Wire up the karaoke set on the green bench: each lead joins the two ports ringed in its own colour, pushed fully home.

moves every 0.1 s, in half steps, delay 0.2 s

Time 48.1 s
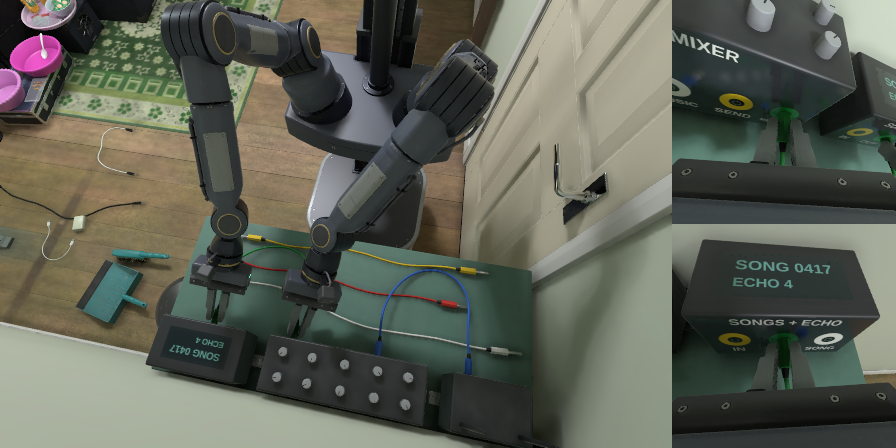C566 R426701285475566430403483519013e440604380 L469701277463562431408466518015e538611351

hold
hold
R501496504
R502490509 L503492508
R504484512500502500500 L508482511498498501500
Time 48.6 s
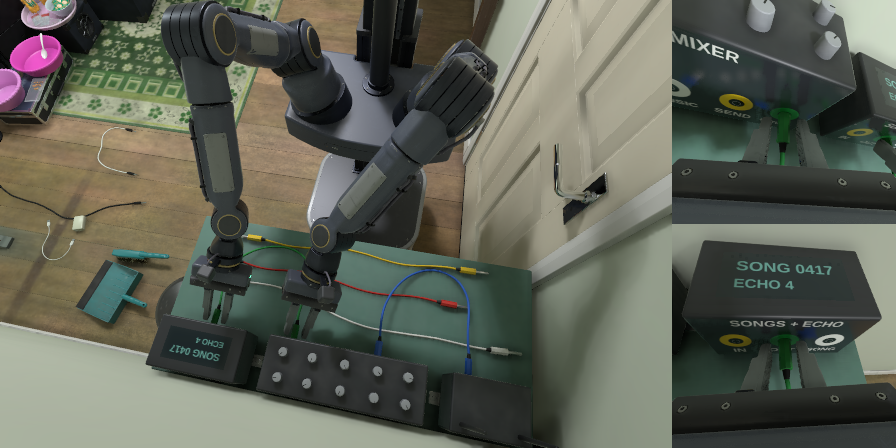C566 R426700284475566429403483519027e441604380 L469701277464562431408466518027e538611351

R506474518499506498500 L522472516498492501500
R508466524499512498500 L539464519500486503500
R511462532497522500500 L559464523499478506500
R515466536496530498500e540474517 L579466526500470507500e535462527
R517478542496534495500 L596476528499464506500e531464529
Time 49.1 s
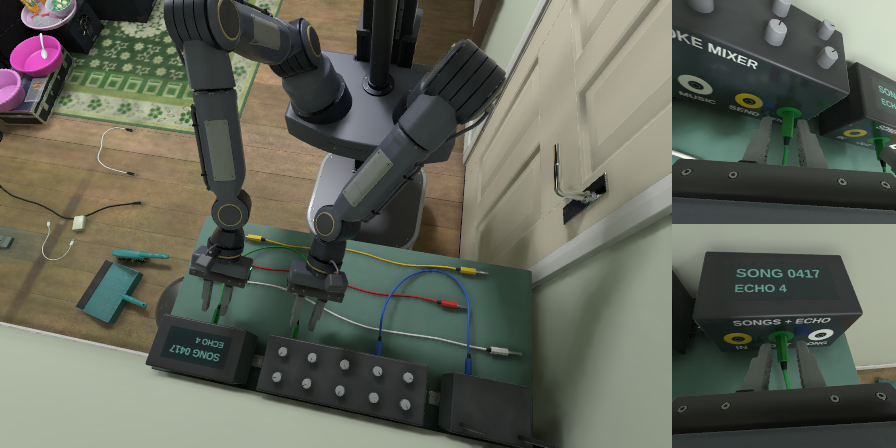C566 R428694289469566431405484527027e445599384 L476694281469561427407464509027e543604355

R516486548496538495500 L604484533498462504500e530466527
R518492554495540496500 L610492538498458501500
R521496555496540498503 L610498541500458500503
R520500557496540498500 L611500542500458497500
R519500556496540498500 L610500541502458493500
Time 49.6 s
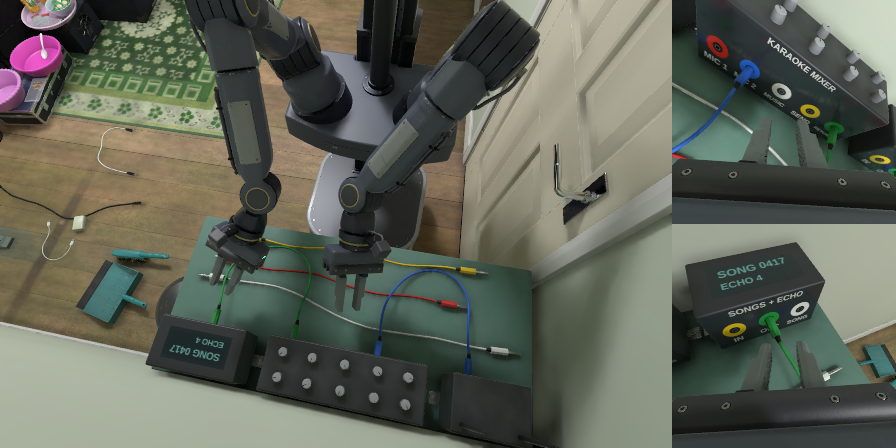C566 R432690301450565442419489557027e453594388 L502690289493560420411461479027e551596362

R517500557493540498500 L607500540504458489500
R519500556494538499500 L603500541505460486500
R518500554494538499500 L601500539506462485500
R518500551496536498500 L600502538508462484500
R518502551496536498500 L595502537512462483500
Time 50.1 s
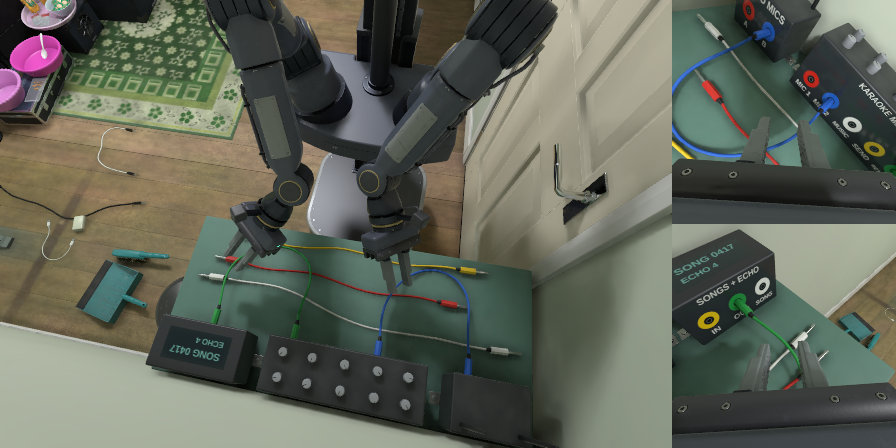C566 R436691315434563459443494582030e460593387 L529690300526561425421469448030e555592367

R518502551494534499500 L595504537514462482500
R517504550496534501500 L591504535516464481500
R516508548496534501500 L588508534517466482500
R514510542496530501500 L575510531516472485500
R512510536496524501500 L563510525515476486500
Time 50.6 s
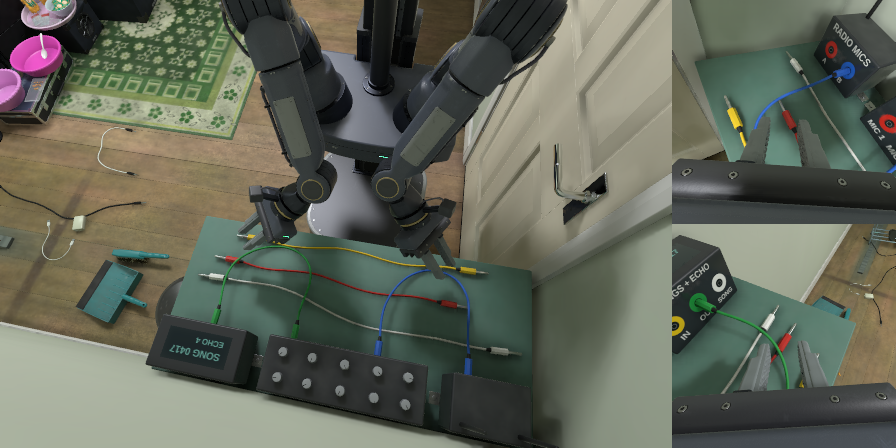C566 R441692328425562478471498596030e465594386 L553692308556563446438488422030e557591367

R507508527497518500500 L547506520512482489500
R505504516500512500500 L530504513508488494500
R503502510500506500500 L515502506503494498500
hold
L500498503
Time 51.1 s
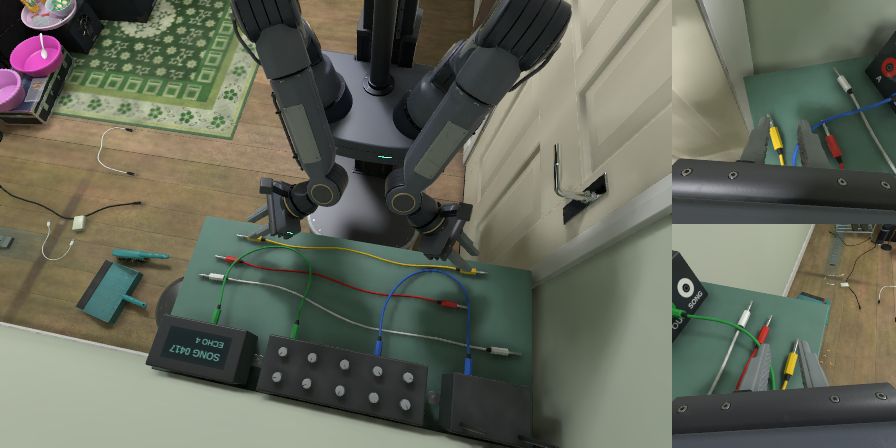C566 R443694334422562488485500599030e468595384 L564694312567563460449500414030e558593365

R500498500 L500498503500500500500
R498498501500500500497
R488500504499504498497 L507504500
R473504507499506496500 L514510499
R459514508499510496500 L523524498500498500500
R454528509499512496500 L526536498
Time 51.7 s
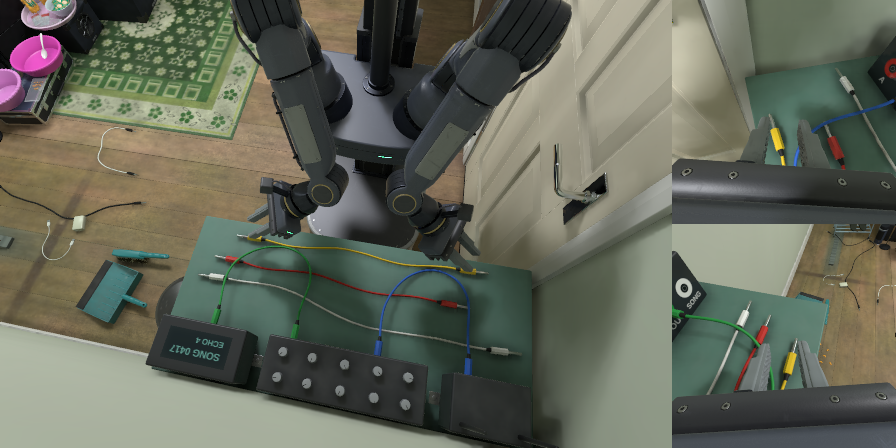C566 R441694334423562489486500599027e467595384 L565694312567562461449500414030e559593364

R466546508500510497500 L520548497
R484560505500504497500 L510554500
R501560502 L501552502
R512552499 L495544504
R525534497 L489528506
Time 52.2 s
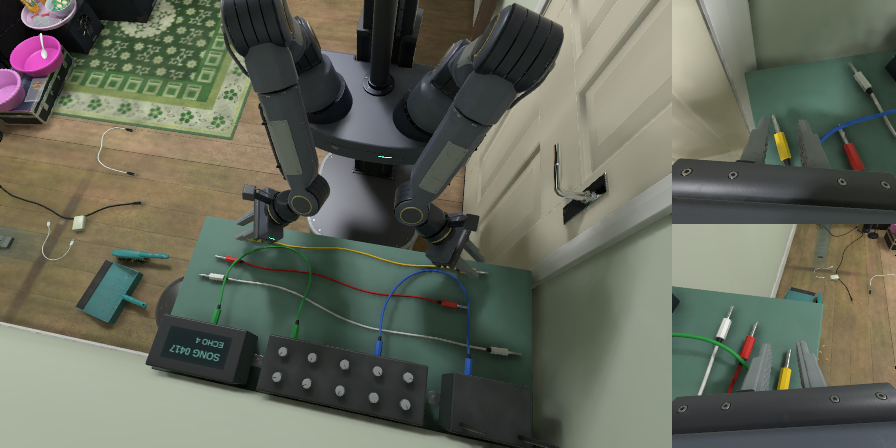C566 R434705335424565495493500600027e465601377 L569706312568562461450500413030e555600357

R532516496 L484514505
R530504497 L484504505
R523502498 L488502504
hold
hold
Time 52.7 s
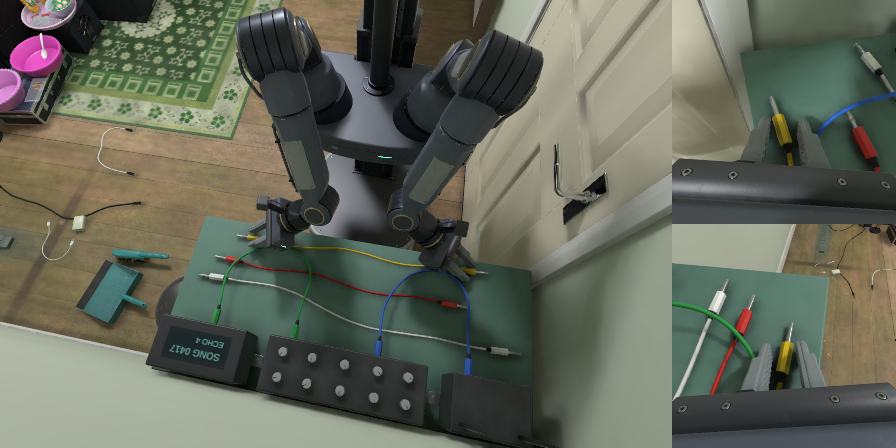C566 R440711334424565494493500600027e470605374 L566711312568562461450500413030e551603354

hold
R500498503500502500473 L500498503500500500470
hold
R501500502500500500500
hold
hold
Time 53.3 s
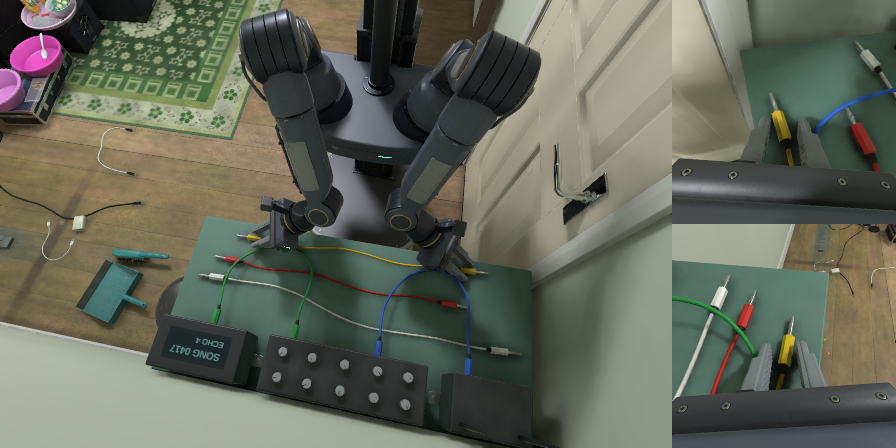C566 R441711334424565495494500600027e470606373 L566711312568563461450500413030e551603354

R500498503
hold
hold
hold
hold
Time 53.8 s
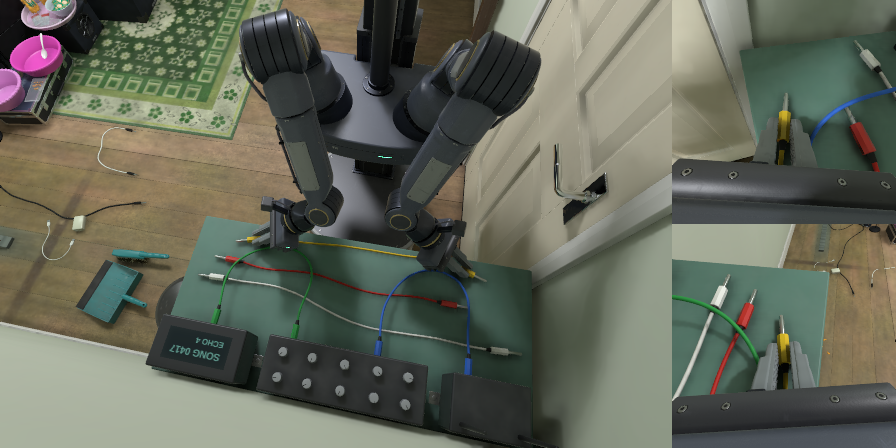C566 R441711334424565495493500600013e470606373 L566711312568563461450500413013e551603354

R498494501 L501494502
R498488501 L501486502
R500474503 L500474503
R500460503 L498460504
R501446504 L498446504
R500436507500498500500 L498436507
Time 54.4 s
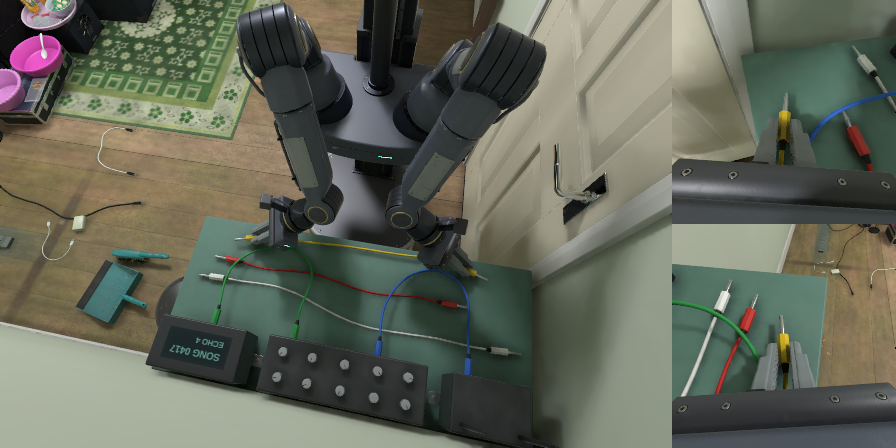C566 R441707334424565495493500600013e469603376 L565707312568563461450500413013e553600357

R502430513500494500500 L494430512500506500500
R505434524501488502500 L490432520498512501500
R509444528503480500500 L479442523497520502500
R510454527504472502500 L465454523497528502500
R509464516504466502500 L447466519497532502500
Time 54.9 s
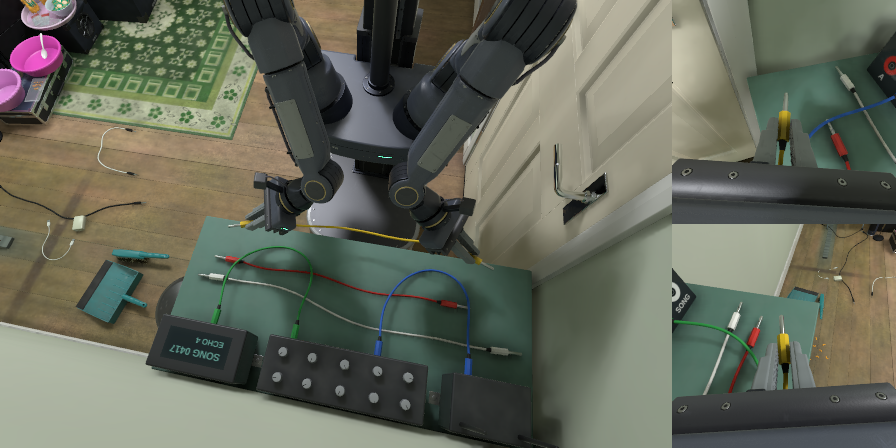C566 R442691338425565489484499599013e464592389 L563690316563563455443499418013e561589370

R508474501504462502500 L431474511495534504500
R505484484506462501500 L420484497495536504500
R503492468506462501500 L414492484498538504500
R499498456505460504500 L407498475498538504500
R498500447504460505500 L403500467496538505500
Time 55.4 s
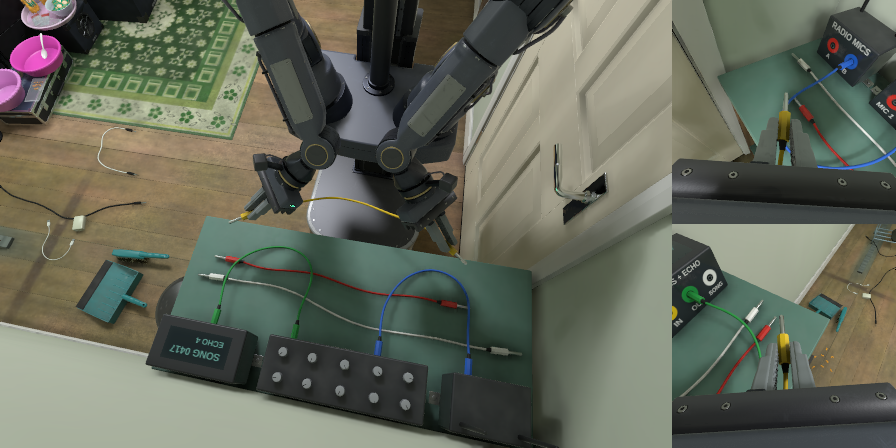C566 R444685336431565468454494589013e460586399 L545685317545563436421495439013e562586376

R499502441502460503500 L404502462496536505500
R499504438502462503500 L403504457499538506500
R497506440502462503500 L405506456499538506500
R497504440504460505500 L405506456498538507500
R499504438502460503500 L406506458498536507500
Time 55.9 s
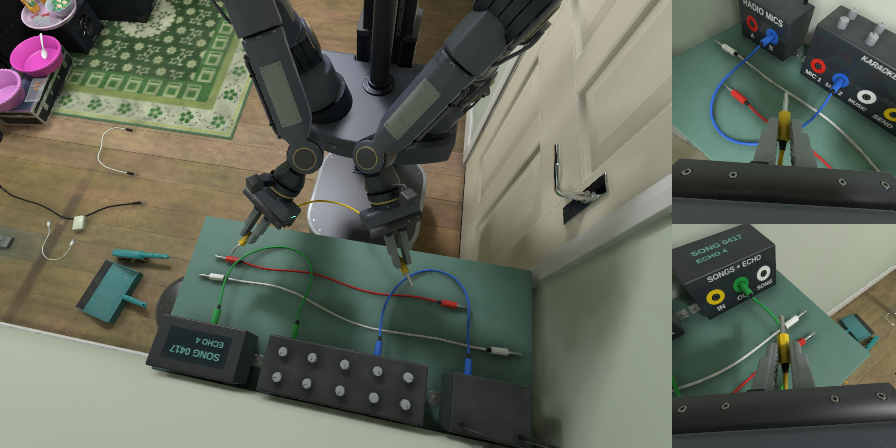C566 R443686321443564448427490567013e456588397 L520686306519563425406491468013e555589371

R500508440502462503500 L407506459498538507500
R500516443502462503500 L410514460499536506500
R501522447502462503500 L419524461499536506500
R500532450501466504500 L428532464499532506500
R499540456501470504500 L442538469499528506500
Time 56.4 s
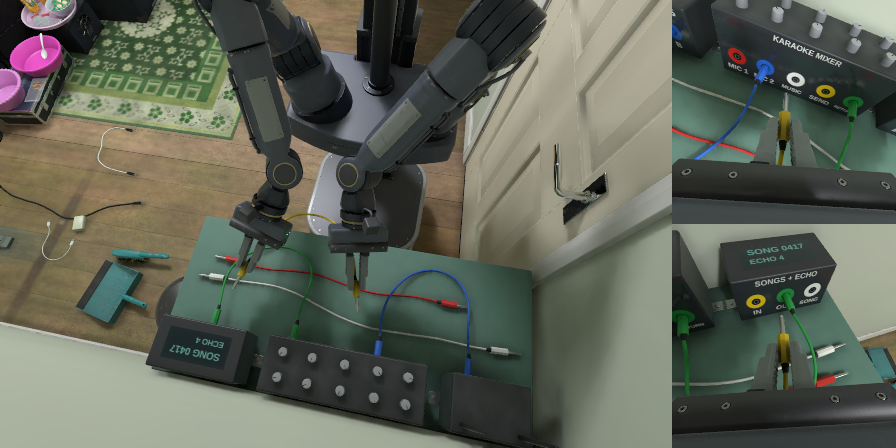C566 R443690305462564433409485538013e452591392 L497690295491563422401486500013e550595364

R500540463500476503500 L455542469500524503500
R497534470501482502500 L468538474500518503500
R499526478500490500500 L480528480500510503500
R499516486 L490516487
R500508493500498500500 L498508494500502500500
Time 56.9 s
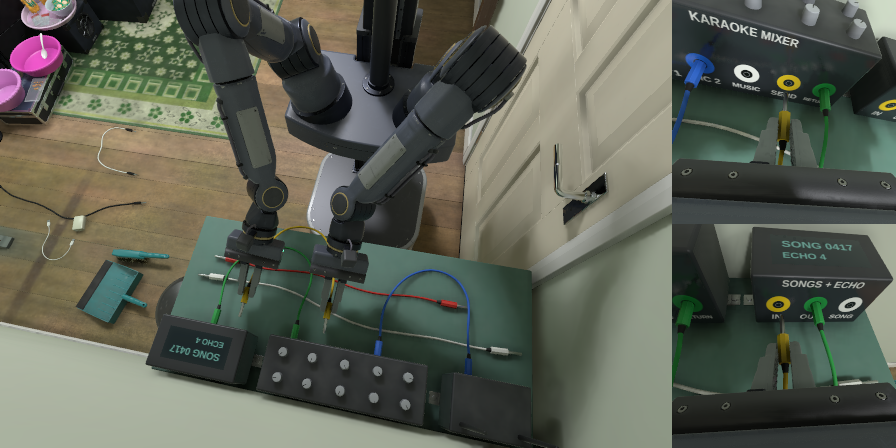C566 R442699296474564428403483520013e447598384 L486699287475562425403483518013e546604354

hold
hold
L501498502
hold
R500498500 L499498498
R499498496498500501500 L500498493
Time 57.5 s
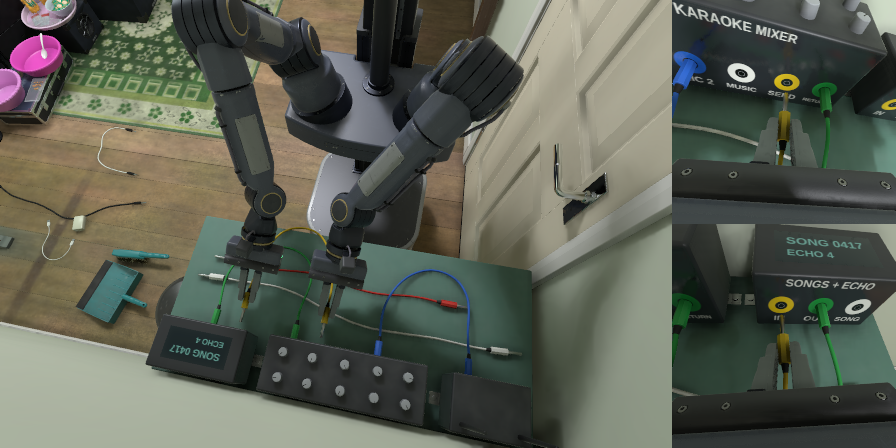C566 R442700295475564427403483519013e446600383 L485700286475562426403483519013e546605353

R496500485 L498500484501500502500
R497500475 L497500475
R495498466 L494500465
R494496462e520514480 L493498463
R493498460e521516477 L493498460
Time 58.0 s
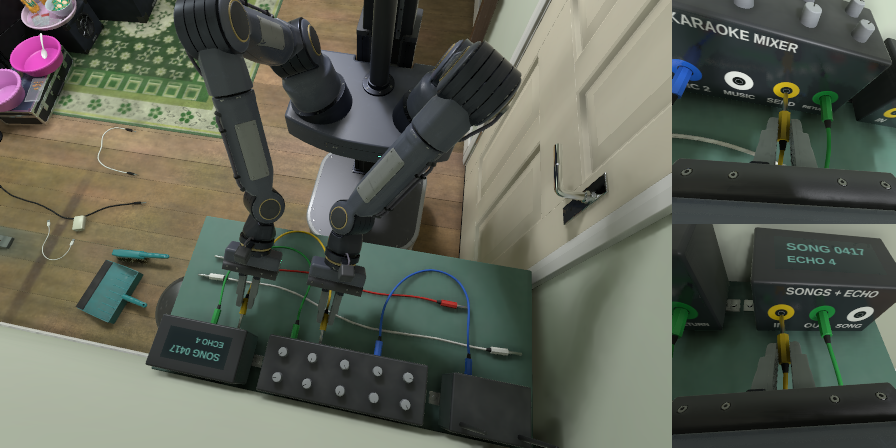C566 R441701290474564427403482519013e447602380 L484701281474562426403482519013e545607352

R494498462498500501500e519516478 L493498460
R493498463 L493498463500500500500
R491496462496500501500 L494498465
R494496472 L495498474
hold
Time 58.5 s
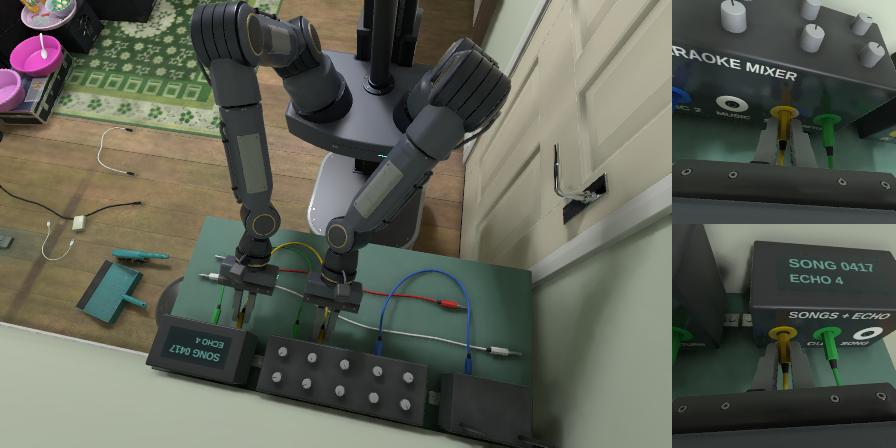C566 R440701283474564428403482519013e452604376 L483701274474564428403482519012e542609351

R496496478
hold
hold
R498498491497500500500 L499498488497500500500
R501498502500500500500 L500498500500500500500
R502500503 L501498502
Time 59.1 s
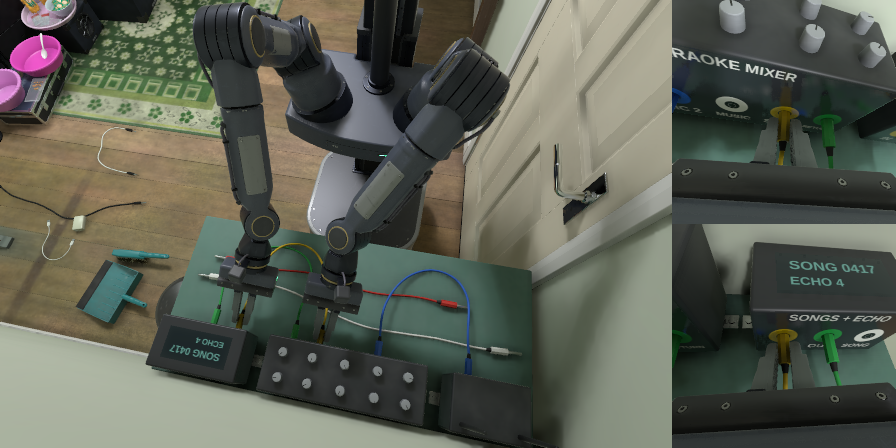C566 R440701283474565428403483519013e452604376 L483701274474564428403483519012e542609351

R501500502500500500514 L500498500498500501514
hold
hold
hold
hold
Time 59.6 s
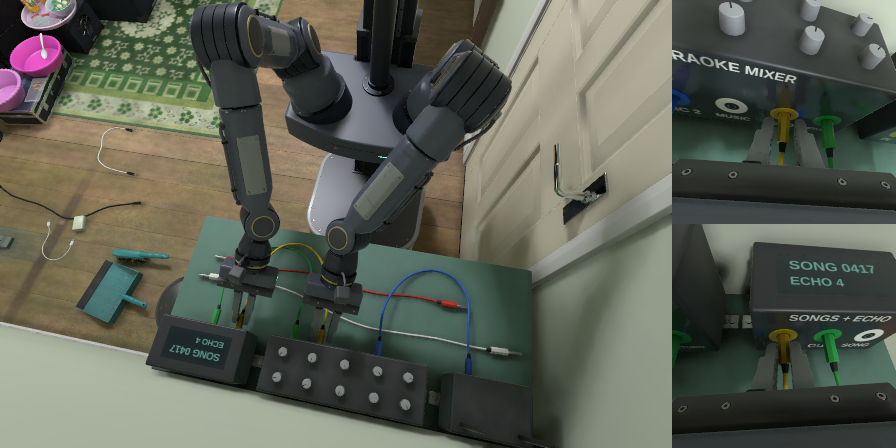C566 R440701283474565428403483519013e452603377 L482701274474564428403482519026e543609351

hold
R501496504
R502490506 L502492506
R502482509498502501500 L507484510502498499500
R500472513496506501500 L520472510502494499500
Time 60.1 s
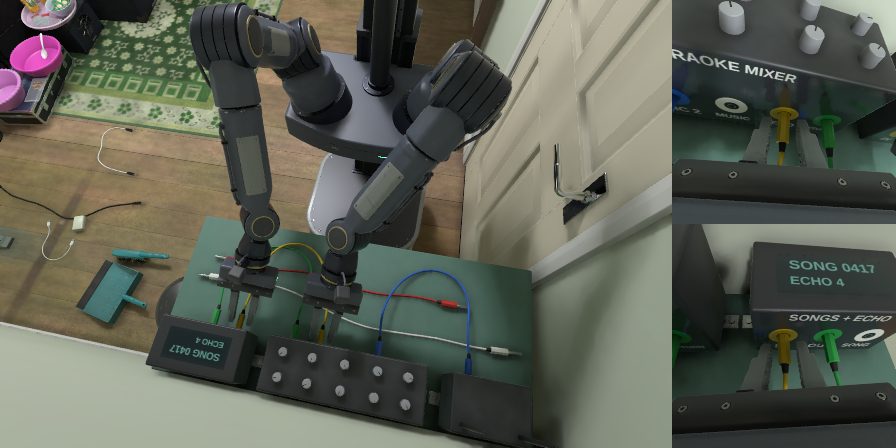C566 R440700283474565428403483519027e452603377 L483700274474564428403482519026e543608351

R495466516494512499500 L533466508503488498500
R490464517490520500500 L554462502505480496500
R486466518488528501500 L572466499506474495500
R483474520486534501500 L590476493506470495500
R482482523486538501500 L596484488508466494500
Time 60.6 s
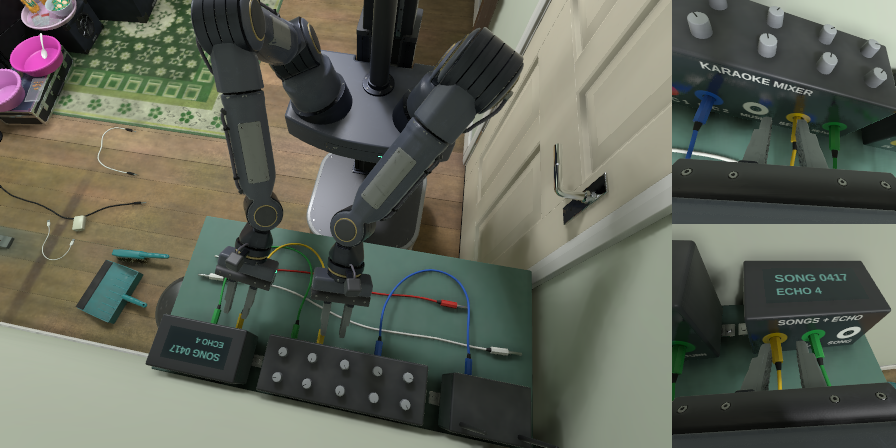C566 R438693287464560428407484533027e454599381 L493692275485567427401484506026e547602356

R482492526487540502500 L598492487509464496500
R482494526488540501500 L596496488509464496504
R481496529488540501500 L596500491509466496500
R483498530490542500500e531512485 L598498492509464496506
R481498532493542500500 L600498490510464497500
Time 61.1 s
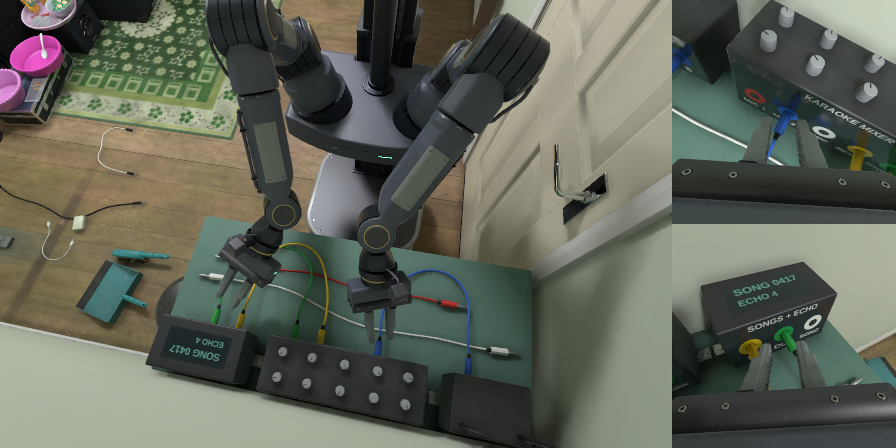C566 R433690293441552438424489564027e460600379 L517691272509573432404489475026e554599357

R483498530494540499500 L598500492510464497500
R481500529494540499500 L597500493510464500500
R483502530495540496500 L596500496510464500500
R483502530496540495500 L596500496510464500500
R481502529496542495500 L596502496510466500500
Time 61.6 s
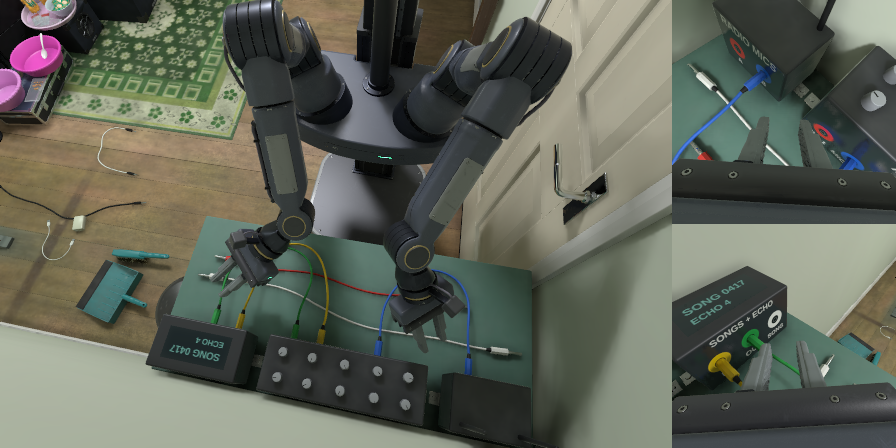C566 R429691300423550461452494587027e465603376 L543691270530578446417493445032e562600356

R481504529498542494500 L596506496508466501500
R481506529497540492500 L592508496508466501500
R485510526497534492500 L580510498508468501500
R488510521497528492500 L566510498508474501500
R490508517498520494500 L547508500506482501500e505514486
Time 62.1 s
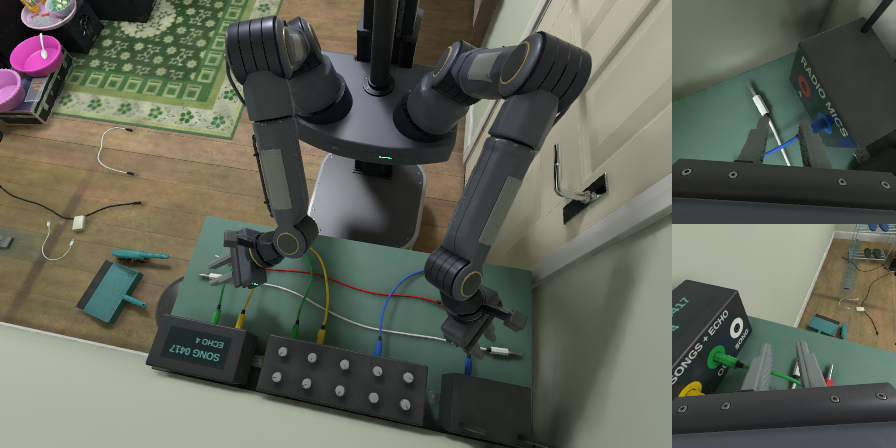C566 R424692307417554488485499599027e464608372 L566693269543583464437498422032e568604352

R494506512499514496500 L533504501503488500500
L514500502
R498500504
hold
hold
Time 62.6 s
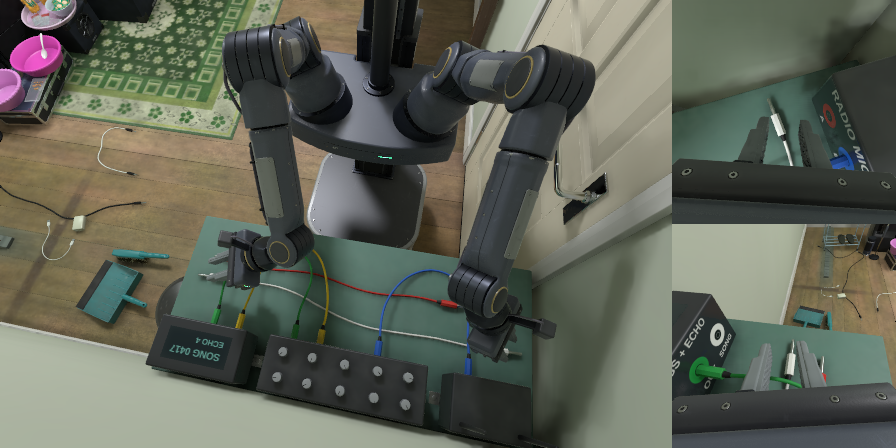C566 R423694309418557496495499600027e463609370 L574695269546584470445500417032e569605350

hold
L498498501
R498498501
L496498501
R497498502
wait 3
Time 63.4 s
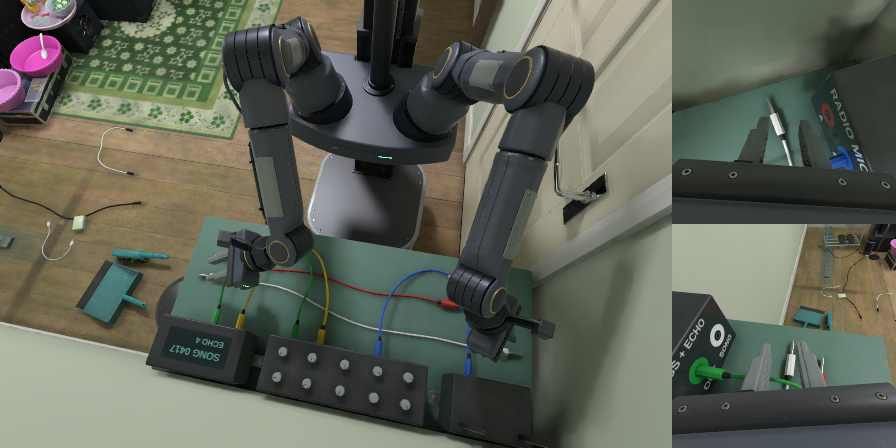C566 R423694309418557496495499600027e462609371 L574694268546584470445500417032e569606350

R495510504497498500500 L504510502
R491524504497496500500 L508524501500498500500
R489546506500494500500 L511544502
R491560504500494500500 L508558501500498500500
R492562503500496500500 L505562504
R497554502 L502554503
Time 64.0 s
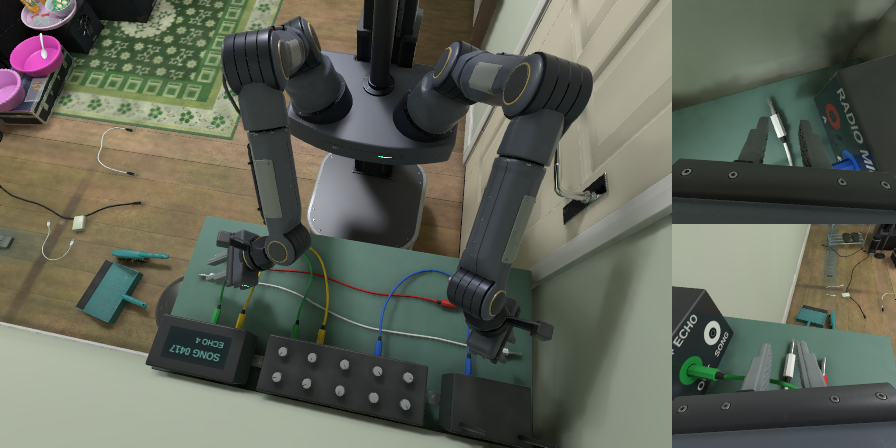C566 R421701310418557493492500600027e462612368 L575701268546584471446500416032e569609347

R500540503 L500538503
R500522503 L498520501
R500508503 L500508503
hold
hold
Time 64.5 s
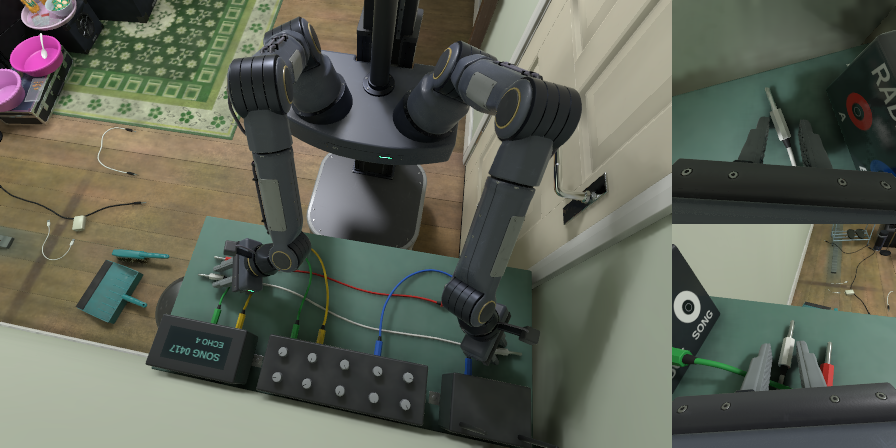C566 R420711310418557492491501600027e463617365 L576712268546584471446500416032e567613344

R500500503500500500473 L500496503498500501467
hold
hold
hold
hold
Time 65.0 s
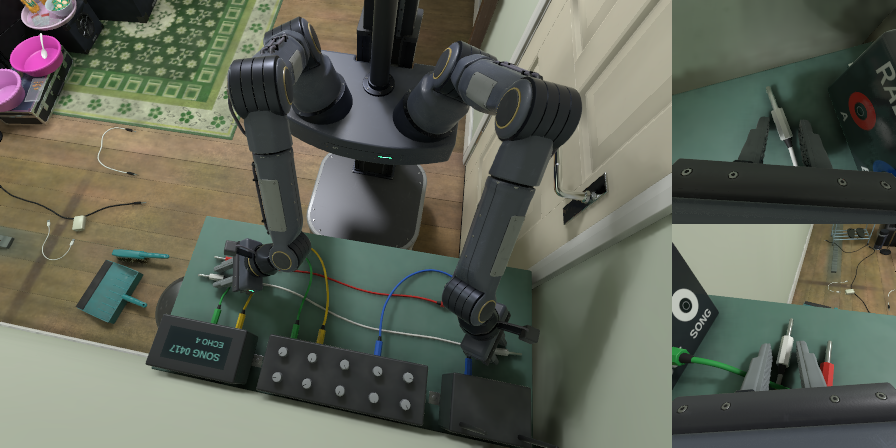C566 R420711310418557492491501600027e463617365 L576712268545584470446500416027e568613344

hold
hold
R500492503 L500494507
R501482504 L501488514
R502466509500498500500 L503478530
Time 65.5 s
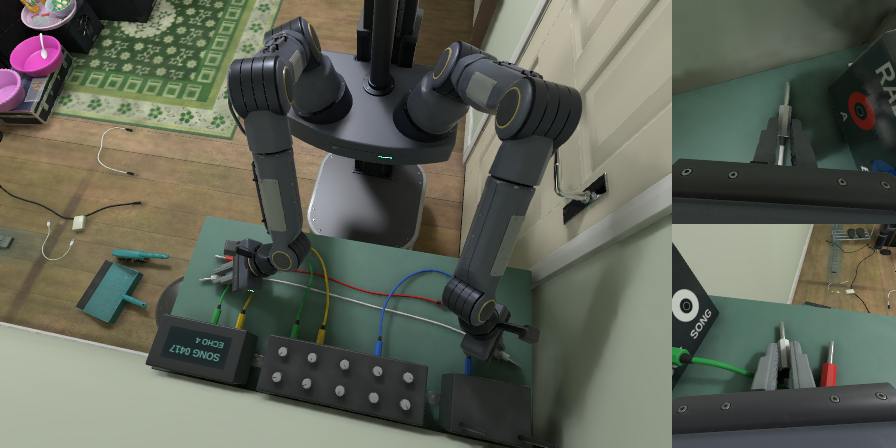C566 R420711310418557492491501600013e463617365 L576712268545584470446500416013e568613345

R501454514 L505468546
R504446532500496500500 L506458565502502499500
R508446551503494500500 L507452580502506499500
R512448570503492500500 L508450594502508499500
R516454585503490500500 L508450601502510499500
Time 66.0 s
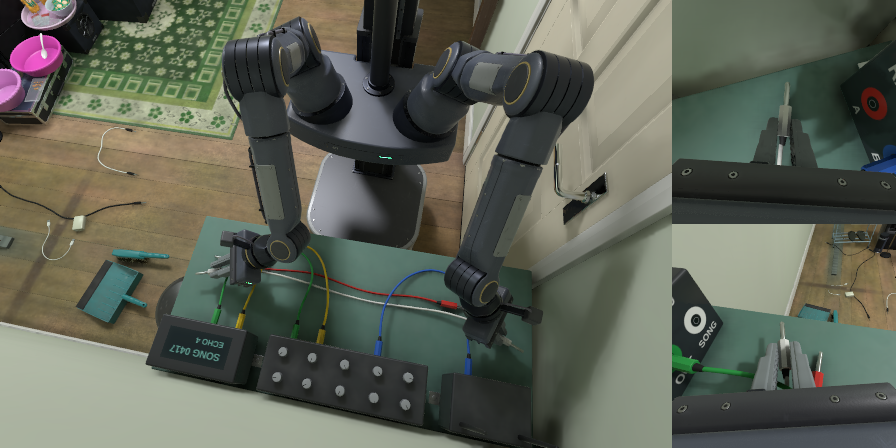C566 R421701314418557491489500599013e462607372 L577705279545584470445500417013e571601354

R518460594503488500500 L509450606502510499500
R517462597504488502500 L507450607502512499500
R514464586504488502500 L499454596503514498500
R512466573506484501500 L486458585503516498500
R506474545507478502500 L463466557503520498500
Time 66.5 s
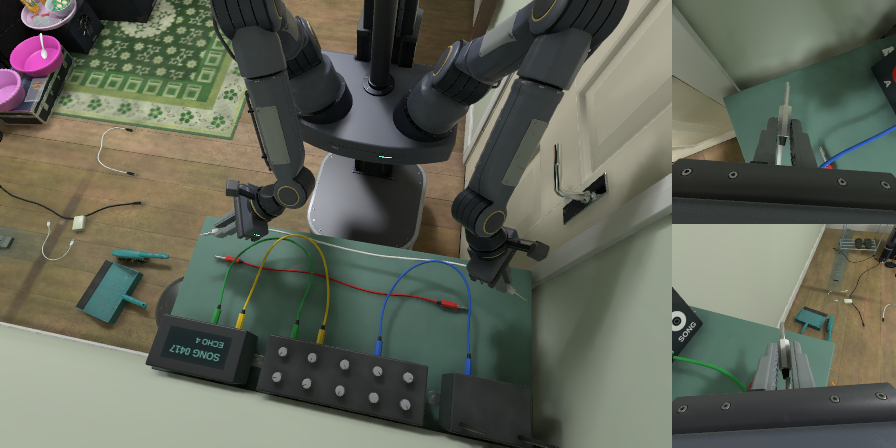C566 R425690336419557484478497598013e460591390 L578692305543584466437501423013e579587377

R500480520510472503500 L442474533503526498500
R491486492510466503500 L422484506504532495500
R489490471508462504500 L406490488504536495500
R485496456508462507500 L398496473504536495500
R483500448508460507500 L399500465502536496500
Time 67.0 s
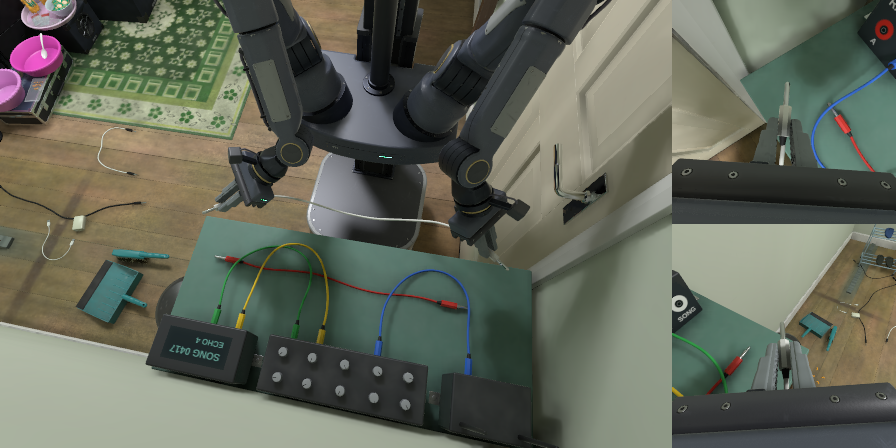C566 R426685342424557468456490589013e455586401 L565685315537583459421505439013e579584383

R483502440508460507500 L397502459502536496500
R485504439506460508500 L397504455500538497500
R484506435507460510500 L394506451500538497500
R484506435506460508500 L394506451501538494500
R484508438508460507500 L395506453501538494500
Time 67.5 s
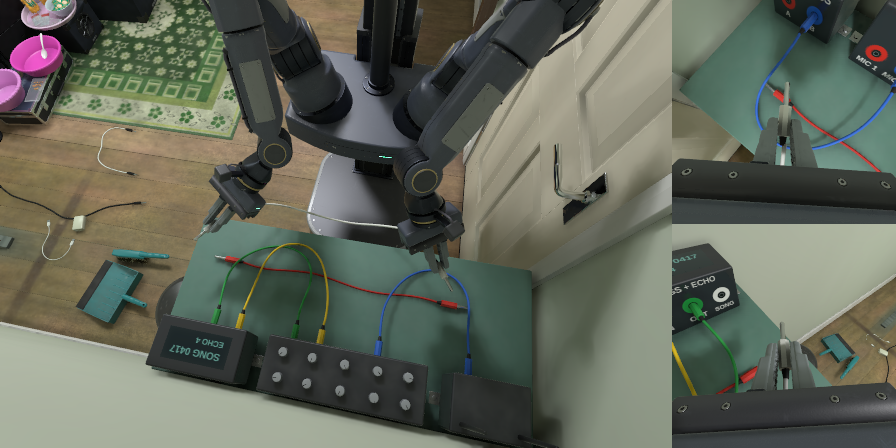C566 R422686328435555447429480567013e451588399 L538686304526583451406510468013e568588372

R485510439506460508500e481516482 L398510456501536494500
R486516441506462508500 L405518459500536497500
R489526446504464509500 L414526462500534497500
R490536453503466508500 L428536466499532496500
R492540459502470506500 L441542471498526497500
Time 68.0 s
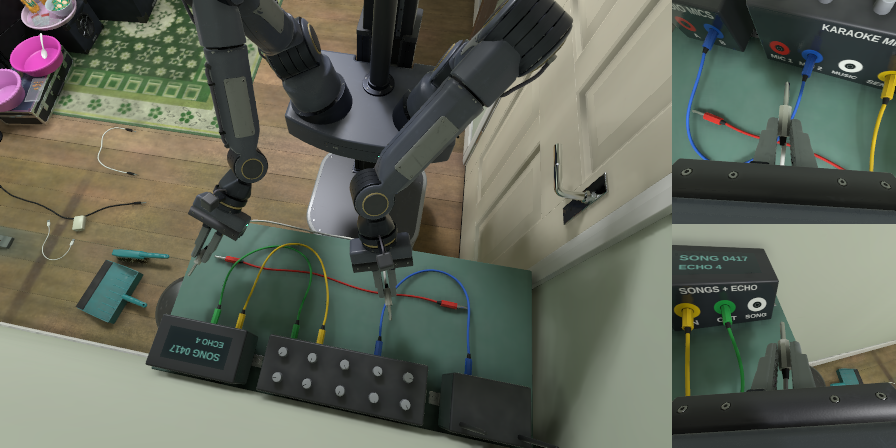C566 R417689311452554431412471538013e445592394 L512690292513583446401515500013e556597360

R493538463501478504500 L455540473499520498500
R495534469501484504500 L471534477500514500500
R499524478 L485524484500508500500
R500512490 L496514491
R502502496 L499504496
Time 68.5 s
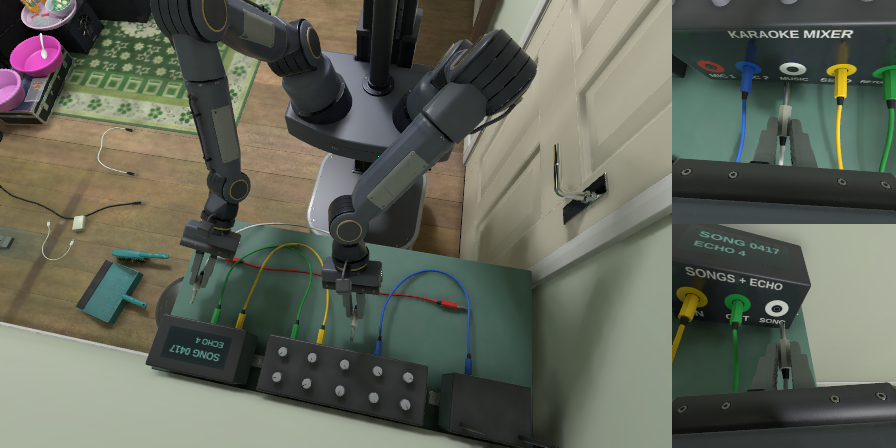C566 R415699301465554423408466519013e436601386 L500700285504583444403517518013e549605353

hold
R501498502500498500500 L501498502
hold
hold
hold
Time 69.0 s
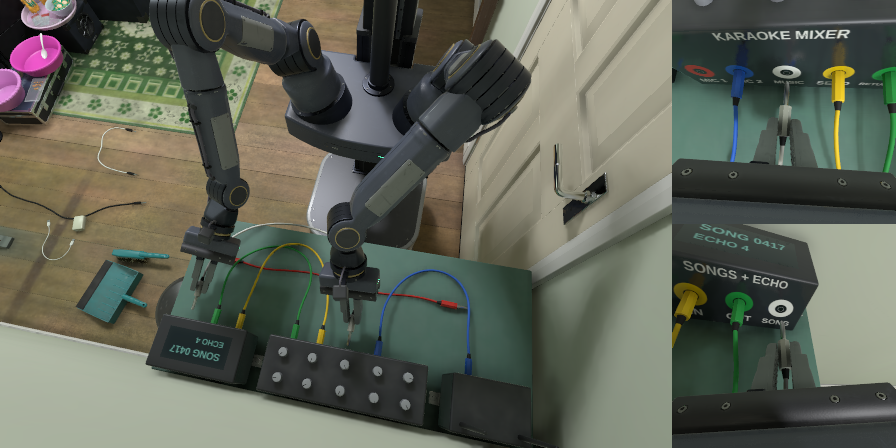C566 R415700300465554423408466518013e436601386 L499701284504583444403517519013e549605352

hold
L502498503
R503498500 L504498502
hold
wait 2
R499498496500502500500 L502498499
